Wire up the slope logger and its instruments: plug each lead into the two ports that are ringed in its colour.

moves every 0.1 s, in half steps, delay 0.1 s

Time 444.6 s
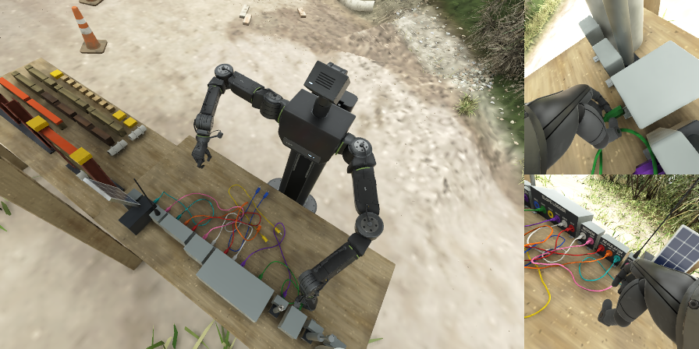C558 R455753416523597487452499412015t514520591i514559592m505537562r491534555l481534549e472704515 L564787271459591502420463547001t515468589i515446590m505463553r491465548l482465543e616711329

L492498491
L491498492
L491498492
L489498491
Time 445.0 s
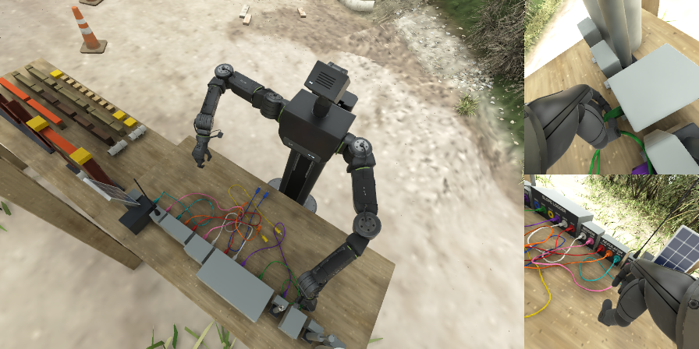C558 R455753416523597487452499412015t514520591i514559592m505537562r491534555l481534549e471704515 L564787270459591502420463547001t514468589i515446591m505463553r491465548l482465543e614711329

L489498491
L489498491
L489498491
L488498490
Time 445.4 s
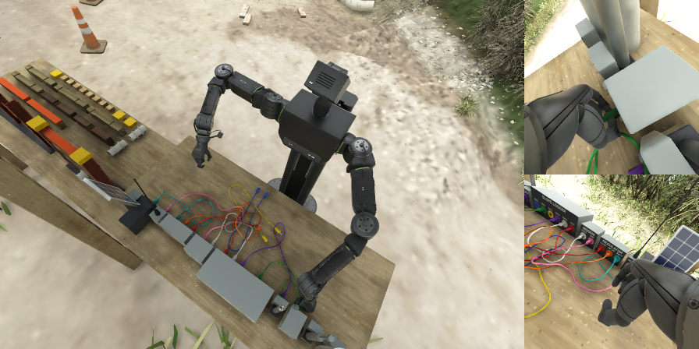C558 R455753416523597487452499412015t514520591i514559592m505537562r491534555l481534549e471704515 L563787269459591502420463547001t514468589i515446591m505463553r491465548l482465543e612712329

hold
hold
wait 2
L497498497
L503498500
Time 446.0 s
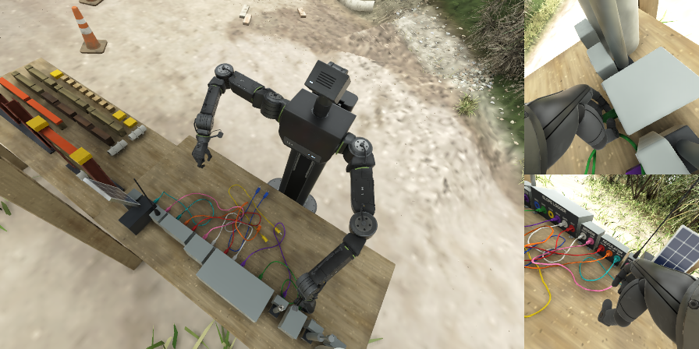C558 R455753416523597487452499412015t514520591i514559592m505537562r491534555l481534549e471704515 L562787269459591502420463547000t512467588i515446591m505463553r491465548l482465543e611712329

L505498504
L505498504
L505498504
L503498503500500500500t505480487r500499499
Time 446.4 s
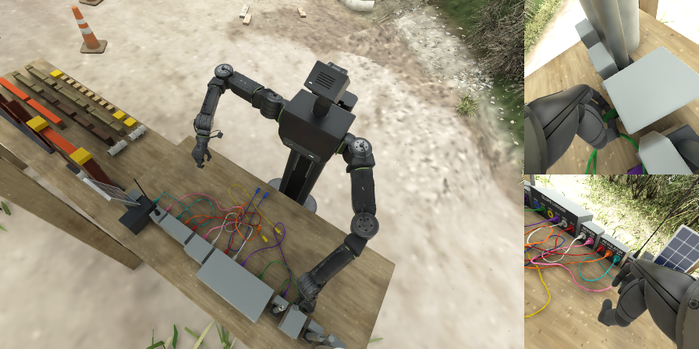C558 R455753416523597487452500412015t514520591i514559592m505537562r491534555l481534549e471704515 L563787269459591502420463547000t513467589i515446591m505463553r491465548l482465543e613712329

Lt503486492i503517491m500500502r500500501l500500501
L502498501t501499499i501507498m500500505r500501505l500500503
L500498500t501509502i499498500m500499506l501502505
Lt500510502i498497500m500500505r500501503l500501503
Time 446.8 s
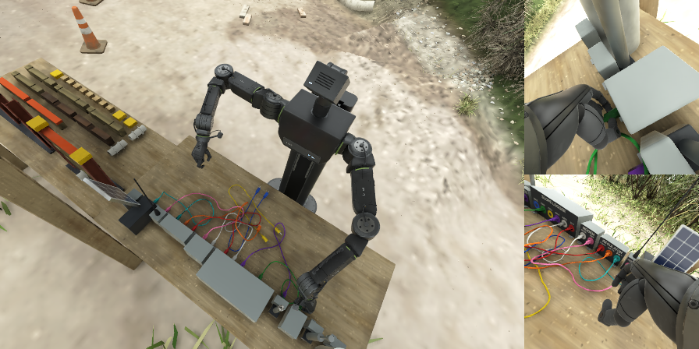C558 R455753416523597487452499412015t514520591i514559592m505537562r491534555l481534549e472704515 L563787269459591502420463547003t514470589i515446591m505463557r491465550l482465545e613712329

Lt500509501m500500504r500502503l500501502
L500496503t500504500m500501503r500501503l500500501
L503482505r500500502l500500501
L508466509t500499500l500500501
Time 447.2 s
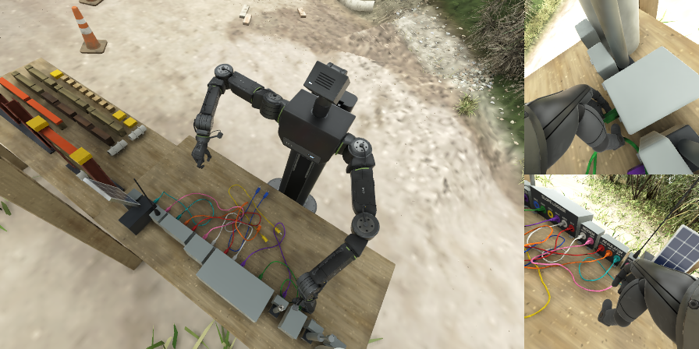C558 R455753416523597487452499412015t514520591i514559592m505537562r491534555l481534549e472704515 L563787269459591502420463547013t514479591i514443591m505463561r492467554l482466548e614711329

L517446523i500501500m500500501r500499501l500500501
L527432539500502500500t500502500i500499500e562452496
L530434557498510499500
L526444568497520497500
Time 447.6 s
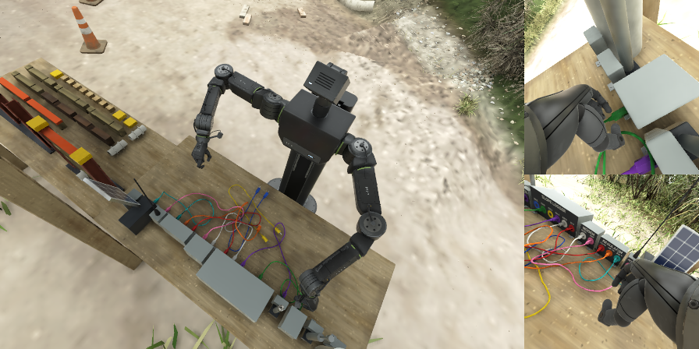C558 R455753416523596487452500412015t514520591i514559592m505537562r491534555l481534549e472704515 L565779272459591502420463548014t514479591i514442592m505463563r492466555l482466549e622705329

L512464569497534497500
L496480563495544496500
L483492557495550496500
L474500551494552498500
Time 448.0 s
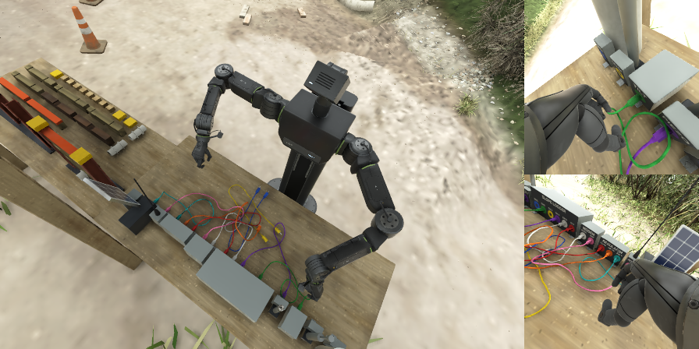C558 R455753416523597487452499412015t514520591i514559592m505537562r491534555l481534549e472704515 L566773283461592507429466562015t514480591i514441592m505463563r492466555l482466549e631702330

L471502549494552498500
L469504548493552499500e503492500
L471504546493552499500e504496501
L469504545492552501500e504498501
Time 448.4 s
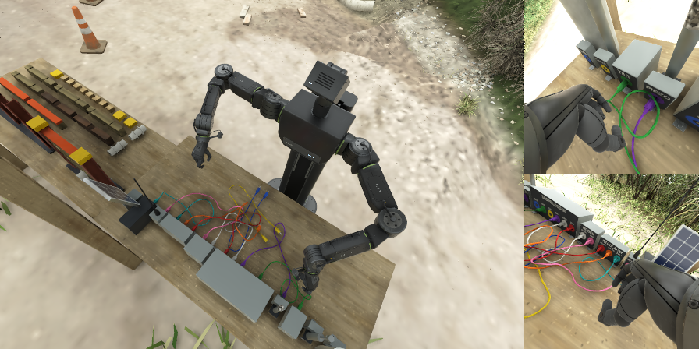C558 R455753416523597487452500412015t514520591i514559592m505537562r491534555l481534549e472704515 L562774290466593514449469580015t514480591i514441592m505463563r492466555l482466549e632701330

L471506546492552501500e504502501
L468506546492552501500e500502500
L468506546492552501500
L468504546493552502500
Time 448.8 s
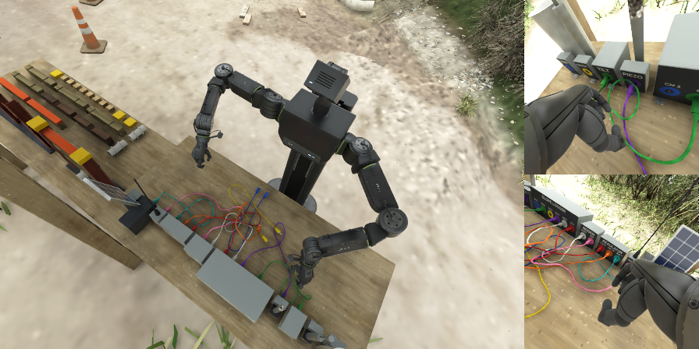C558 R455753416523597487452499412015t514520591i514559592m505537562r491534555l481534549e471704515 L557775298470594519474473593015t514480591i514441592m505463563r492466555l482466549e633701330

L468504546493552502500
L469504545492552503500
L469504545493552505500
L469506545493552505500e496502499
